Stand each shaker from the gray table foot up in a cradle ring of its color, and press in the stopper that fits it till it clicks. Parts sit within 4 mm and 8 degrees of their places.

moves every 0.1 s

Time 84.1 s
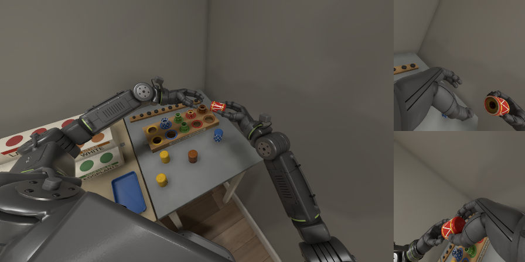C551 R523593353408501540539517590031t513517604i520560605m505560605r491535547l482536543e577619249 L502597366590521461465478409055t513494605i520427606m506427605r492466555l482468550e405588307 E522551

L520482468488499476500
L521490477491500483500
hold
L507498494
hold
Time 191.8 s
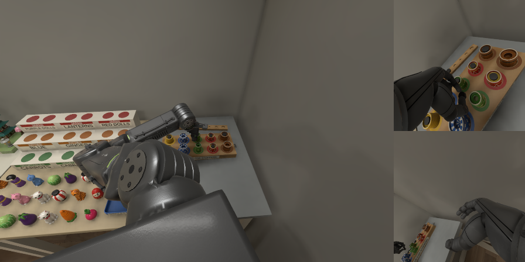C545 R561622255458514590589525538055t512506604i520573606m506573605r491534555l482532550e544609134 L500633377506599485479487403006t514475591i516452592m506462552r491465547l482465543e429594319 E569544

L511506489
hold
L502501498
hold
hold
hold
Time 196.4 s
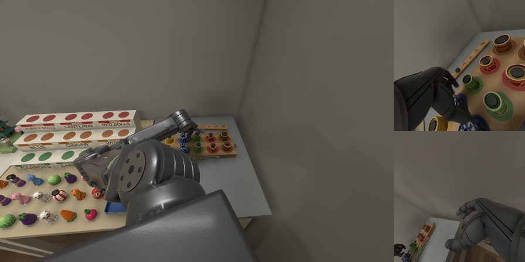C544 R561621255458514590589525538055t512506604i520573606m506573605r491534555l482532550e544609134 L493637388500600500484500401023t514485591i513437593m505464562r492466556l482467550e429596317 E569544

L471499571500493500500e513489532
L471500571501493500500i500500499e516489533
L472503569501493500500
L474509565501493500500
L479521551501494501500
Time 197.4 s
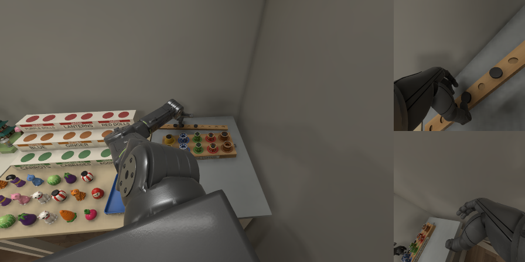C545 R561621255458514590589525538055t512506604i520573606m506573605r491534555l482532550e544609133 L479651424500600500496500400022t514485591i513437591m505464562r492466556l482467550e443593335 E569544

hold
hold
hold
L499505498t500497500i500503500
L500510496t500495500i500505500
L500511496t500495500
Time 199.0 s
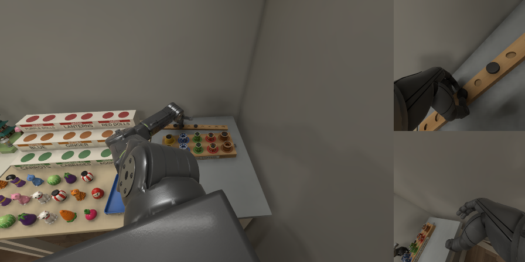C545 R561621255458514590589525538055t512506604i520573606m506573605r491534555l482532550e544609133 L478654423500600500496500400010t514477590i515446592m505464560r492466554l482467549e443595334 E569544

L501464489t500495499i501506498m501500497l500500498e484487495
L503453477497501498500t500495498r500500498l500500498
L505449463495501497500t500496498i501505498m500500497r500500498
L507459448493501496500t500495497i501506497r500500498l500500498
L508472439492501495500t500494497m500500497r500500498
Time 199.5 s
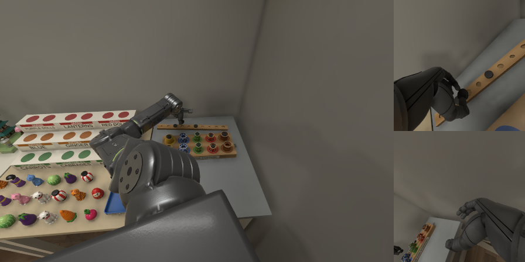C545 R561621255458514590589525538055t512506604i520573606m506573605r491534555l482532550e544609133 L480637413503600496495496400010t514477591i515447592m506464556r492467551l482467546e435591329 E569544

L507485439492502495500i501507496r500500498l501499498
L507492445492501495500t500493497i501508496m500500498r500500498e482503471
L505500459494501496500m500499498r500499498l500499498
L504505473495501497500
L503507485
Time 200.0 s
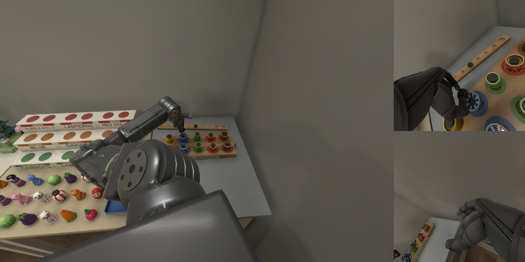C544 R561621255458514590589525538055t512506604i520573606m506573605r491534555l482532550e544609134 L482634393509599487494488401010t514477591i515446592m506463553r492466548l482466543e428593318 E569544

Lt500496498i501506497r500499499l500499499
Lt500497498i501504498m500500501l500499500
L500500499r499499500l500500501
Lm500500502r499500501l500501502
Lm500500502r500500502
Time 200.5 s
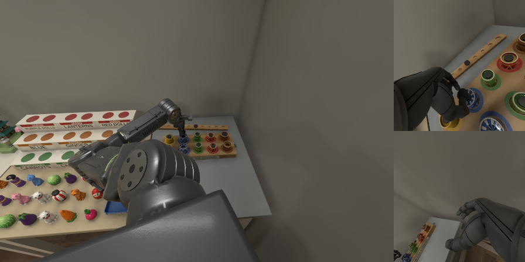C545 R561622255458514590589525538055t512506604i520573606m506573605r491534555l482532550e544609134 L483635391510598485493486401010t514477591i515446592m506463554r491465548l482465544e428593317 E569544

L499502500500499499500
L498508500500499496500
L498512500500499495500
L499513499
L499510499
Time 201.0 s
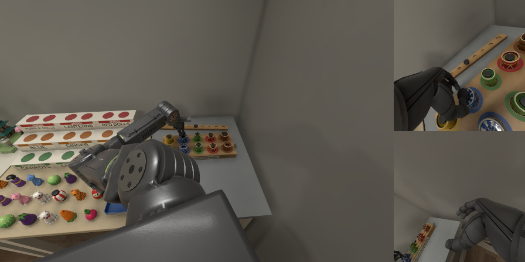C545 R561622255458514590589525538055t512506604i520573606m506573605r491534555l482532550e544609134 L483638392514598485493486401010t514477591i515446592m506463556r492465550l482466545e428595315 E569544

L499507499
L499505501
L499504502
L499504501
L500503500
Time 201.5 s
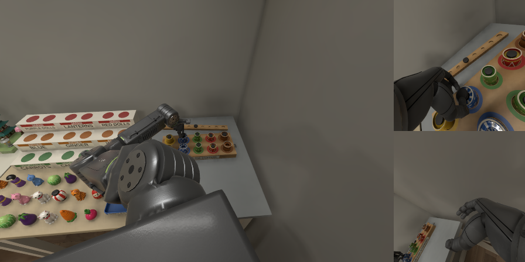C545 R561622255458514590589525538055t512506604i520573606m506573605r491534555l482532550e544609134 L482641392514598485493486401010t514477591i515446592m506463556r492465550l482466545e429596315 E569544

L500503499
hold
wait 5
L500500499
hold
hold
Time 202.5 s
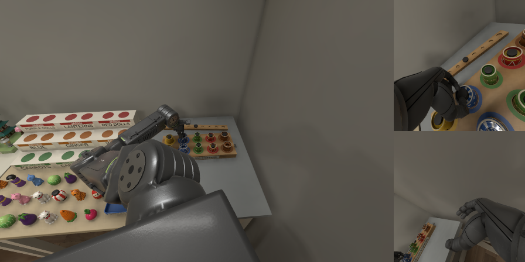C545 R561622255458514590589525538055t512506604i520573606m506573605r491534555l482532550e544609134 L482642392514598485493486401010t514477591i515446592m506463556r492465550l482466545e429596315 E569544

L501500498506500504500t500499499i500503499
L502500497512500508500t500499500i500500501
L502500496514500509500t500501500i500499500
L502500497513500508500t500502500i500498500
L502498498508500505500t500504500i500497500
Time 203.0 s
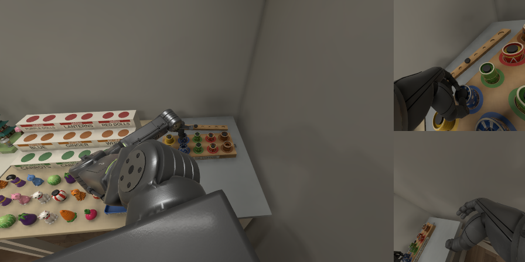C545 R561622255458514590589525538055t512506604i520573606m506573605r491534555l482532550e544609134 L482642392506600498494499400011t514477591i515445592m506463556r492465550l482466545e428598312 E569544

L501497499504500503500t499506500i499494499m500500502r500500501l500500501
L501496500501500502500t499506500i499492499m500501504r500501503l500500502
L501495503m500500505r500501504l500500503
L502495509499500502500m500500504r500501504
L502497514i500499500m500500503
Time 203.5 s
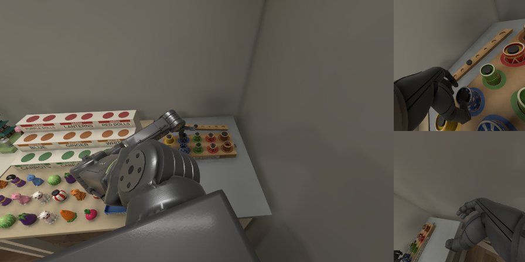C545 R561622255458514590589525538055t512506604i520573606m506573605r491534555l482532550e544609134 L483641393502600502494502400022t514484591i514437591m506463560r492466553l482466547e429598313 E569544

L502501514499500502500r500500502l501501502
L502505510499500502500l501501502
L501510505
L501515502e503501503
L500519500
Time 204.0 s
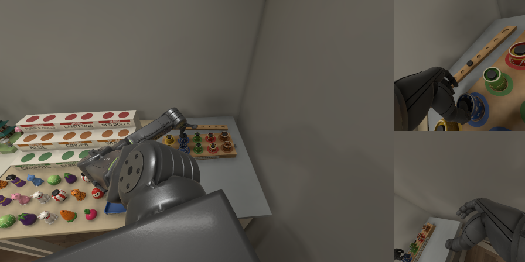C544 R561622255458514590589525538055t512506604i520573606m506573605r491534555l482532550e544609134 L483643397500600500494500400022t513484589i514437591m506463562r492466555l482467550e431598317 E569544

L500524500
L499524501
L498521502t502503503
L498508504t503505504
L497495506t504506505
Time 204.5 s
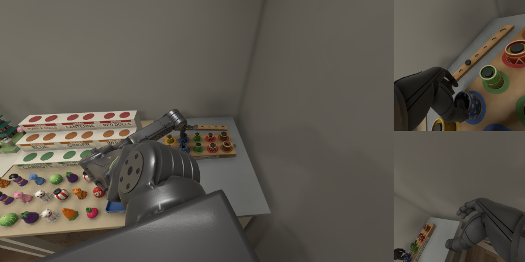C544 R561622256458513590589525538055t512506604i520573606m506573605r491534555l482532550e544609137 L484644398500600499494499400018t512481588i514437591m506463562r492466555l482467550e432598321 E569544

L493484512501499500500t504507505
L488478520502498499500t503506504
L480480534502497500500t501502501
L473488546501496500500t499498499e508487525
L469500554501495500500t498497498e513487530
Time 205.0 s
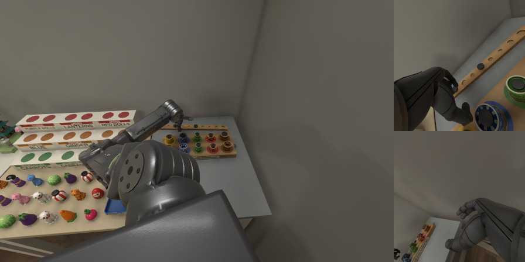C544 R561622255458514590589525538055t512506604i520573606m506573605r491534555l482532550e544609134 L478638406500600500496500400025t515487592i514437591m506463562r492466555l482467550e432594322 E569544

L469510555501495500500
L475522544501496500500
L483530530501497500500
L490532516
L495527508
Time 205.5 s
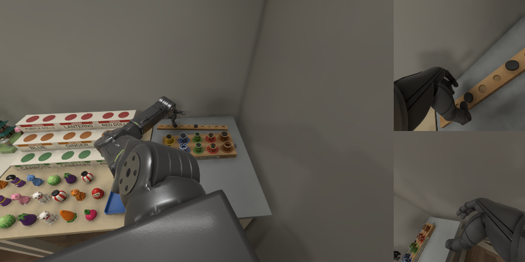C545 R561622255458514590589525538055t512506604i520573606m506573605r491534555l482532550e544609133 L469647423501600499502499400023t514485591i514437591m506463562r492466555l482467550e439593331 E569544

L498518503
L499509501
hold
hold
hold
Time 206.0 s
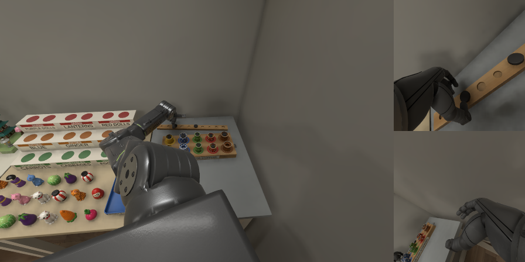C545 R561622255458514590589525538055t512506604i520573606m506573605r491534555l482532550e544609133 L468652424500600500502500400023t514485591i514437591m506463562r492466555l482467550e441595332 E569544

L500504497t500498500i500503500
L500509496t500496500i500505500
L500510496
Lt500497500i500505500
L500502499t501497500i501505500
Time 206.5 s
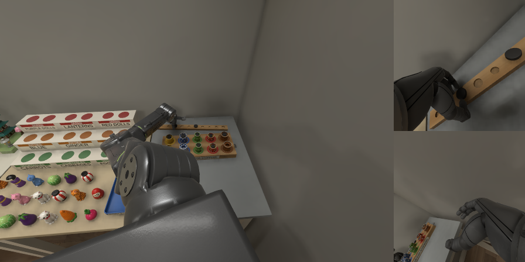C545 R561622255458514590589525538055t512506604i520573606m506573605r491534555l482532550e544609133 L468655423500600500502500400016t514481591i514442591m506463562r492466555l482467550e441596331 E569544

hold
Lt501497500i501505500
Lt500497500i500499500
Lt500497500
Lt500500499i500502499
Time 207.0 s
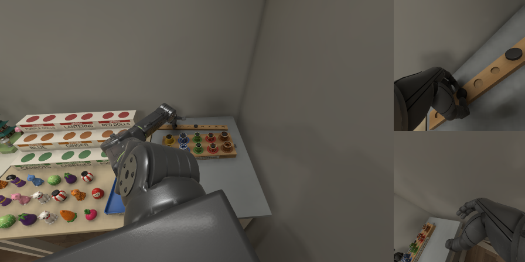C545 R561622255458514590589525538055t512506604i520573606m506573605r491534555l482532550e544609134 L468655423500600500502500400011t514477591i515444591m506463562r492466555l482467550e441596331 E569544

L500496499t500498499i501505499m500500499r500500499l500500499
L500491498i501506499m500500497r500500497l500500498
L501479495t500497499i501505499
L503467490499501499500t500495498i500506498m500500497l500500498
L506456481497502498500t501494497i501507497m500500497r500500498l500500498
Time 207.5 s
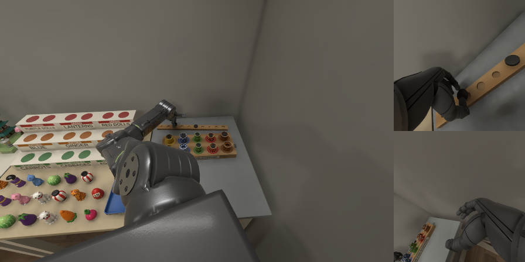C545 R561622255458514590589525538055t512506604i520573606m506573605r491534555l482532550e544609133 L469648422501600500501500400010t514478591i515446592m506463559r492466553l482467547e439595330 E569544

L509452470496502497500t501493497i501508497r500500498e477487486
L514460455495503497500m500500497r500500498l501499498e475491478
L518473442495503497500t500493497r500500498
L521485433494503497500
L522492430494503496500i502509496m500500498r500500498l500500498
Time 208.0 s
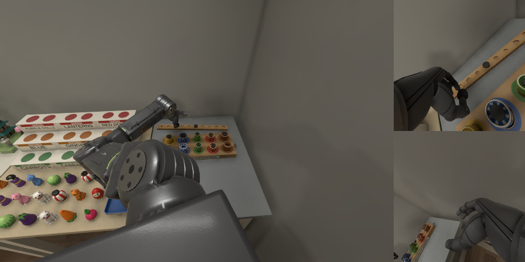C545 R561621255458514590589525538055t512506604i520573606m506573605r491534555l482532550e544609134 L475635402505600494497494400010t515477591i515446592m506463555r492466550l483466545e430592321 E569544

L522495431494503496500
L521497435494503496500e486504467
L518497443495503497500m500499499r499499499l500499499
L515499452495503497500
L511503466
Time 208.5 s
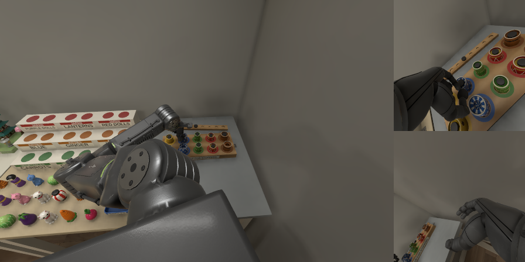C544 R561621255458514590589525538055t512506604i520573606m506573605r491534555l482532550e544609134 L483633378509599487493488401010t515477591i515446592m506462553r491465548l482465543e424594308 E569544

L508507477
L504507488m500500499r500499499
hold
L501502498
hold
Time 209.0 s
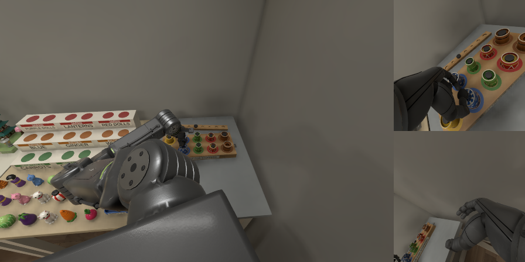C545 R561621255458514590589525538055t512506604i520573606m506573605r491534555l482532550e544609134 L484635374509599486492486401010t515477591i515446592m506462552r491465547l482465543e424595304 E569544

hold
hold
L499505500502499498500
L498510501504499496500
L498512500505499496500
L499511499
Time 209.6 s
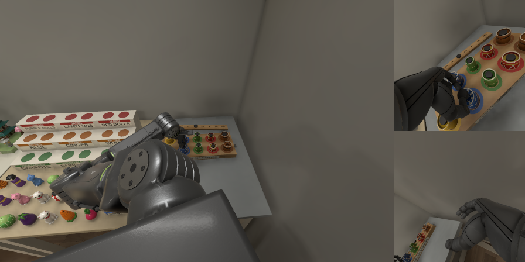C545 R561621255458514590589525538055t512506604i520573606m506573605r491534555l482532550e544609134 L484638374512599489493490401010t515477591i515446592m506462552r491465547l482465543e424597301 E569544

L499509500
L499507501
L499505502
L499504502
L499503501
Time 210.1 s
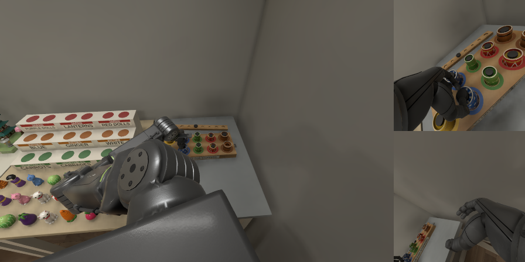C545 R561621255458514590589525538055t512506604i520573606m506573605r491534555l482532550e544609134 L484641374513599490493491401010t515477591i515446592m506462552r491465547l482465543e424599300 E569544

L500503499
hold
hold
hold
hold
L501500499505500503500t500497499i500505498
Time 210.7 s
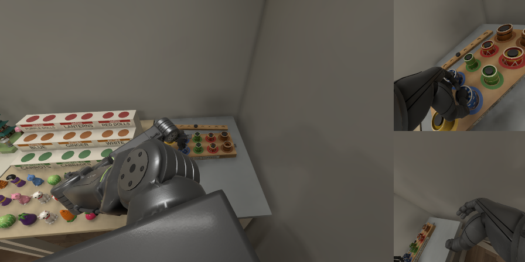C545 R561621255458514590589525538055t512506604i520573606m506573605r491534555l482532550e544609134 L484642374513599490493491401010t515477591i515446592m506462552r491465547l482465543e425599300 E569544

L501500498509500506500t500500499i500501500
L502500497511500507500t500501500i500499500
L502500497510500506500t500502500i500498500
L501499498507500504500t500503500i500497500
L500498499t500504500i500496500
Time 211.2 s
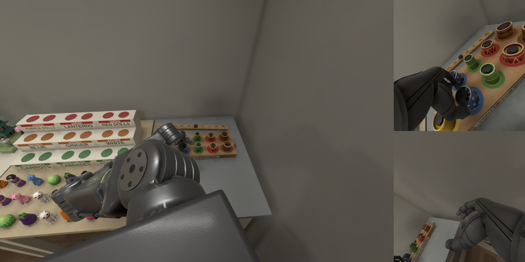C544 R561621255458514590589525538055t512506604i520573606m506573605r491534555l482532550e544609134 L484642374506600503493503400013t515479591i515445593m506462552r491465547l482465543e426601296 E569544

L500496498501500502500t499507500i499491500m500501504r500500502l500500502
L501495495499500502500t499504500i499493499m500501505r500501503l500501503
L501495489498500503500r500502504l500502505
L500498483497500503500m500500505r500501505e496495496
L500501482497500503500i499500500m500500505l500500503e496495495
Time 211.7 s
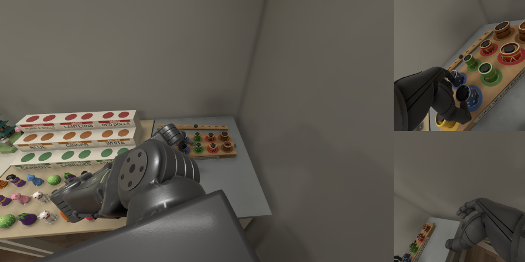C545 R561621255458514590589525538055t512506604i520573606m506573605r491534555l482532550e544609134 L484641371502600502493502400022t514484591i514437592m506463558r492466552l482467547e425601296 E569544

L500505486r500500503l500500501
L500510492m500500503l500500501
L500516496r500500502
L500520499l501500501
L500524498
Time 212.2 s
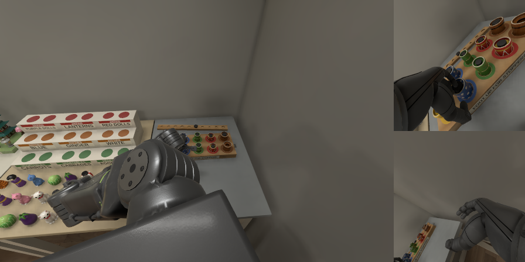C544 R561622255458514590589525538055t512506604i520573606m506573605r491534555l482532550e544609134 L484644368501600502493502400021t514484591i514438588m506464562r492466555l482467549e425601294 E569544

L500523499
L500518498i499499506l500500501
L500505499i499500508
L500491501i499500510
L503482510i499501510
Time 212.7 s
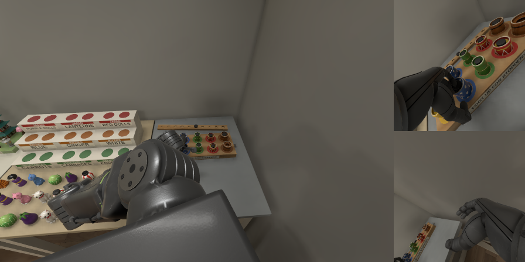C544 R561622255458514590589525538055t512506604i520573606m506573605r491534555l482532550e544609135 L484644368501600503493503400022t514484591i514436589m506464562r492466556l482467550e425602294 E569544

L506477522497501501500e500491533
L511481541498502501500
L515488556499503501500i500500498
L518495566500504501500i500501496
L519498571501504500500
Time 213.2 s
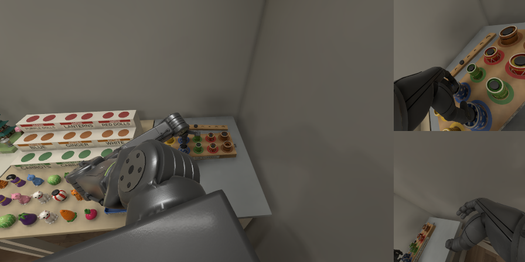C544 R561621255458514590589525538055t512506604i520573606m506573605r491534555l482532550e544609134 L488638384500600499490499400022t514484591i513437594m506464562r492466556l482467550e429599311 E569544

L520499573501504500500e529490558
L520500573501503500500e532486557
L520504570501503500500
L518510565
L513520551501502500500
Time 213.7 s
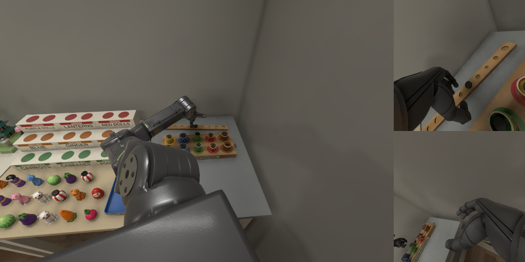C545 R561621255458514590589525538055t512506604i520573606m506573605r491534555l482532550e544609133 L496639413500600499486499401021t514484591i513437592m506464562r492466556l482467550e443595334 E569544

L508529535
L504532520
L502529509
L501519503
hold
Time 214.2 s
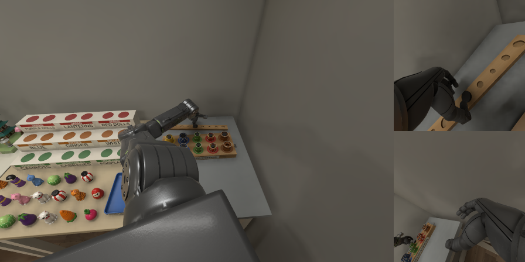C545 R561621255458514590589525538055t512506604i520573606m506573605r491534555l482532550e544609133 L499650423500600499485499401021t514484591i513437592m506464562r492466556l482467550e451595340 E569544

hold
hold
hold
L500505498t500497500i500503500
L500510497t501495500i501505500
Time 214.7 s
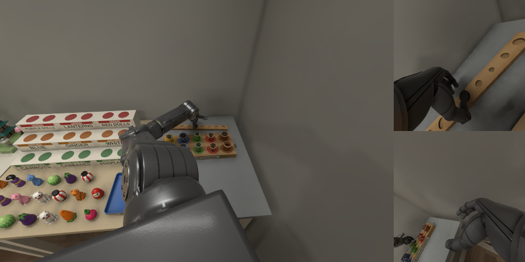C545 R561622255458514590589525538055t512506604i520573606m506573605r491534555l482532550e544609133 L499652423500600500485500401020t514483591i514438592m506464562r492466556l482467550e452596339 E569544

L500510497i501505500
L500506497t500497500i501505500
Lt500498500i501505500
Lt500498500i501505500
L499499499t500498500i500503500
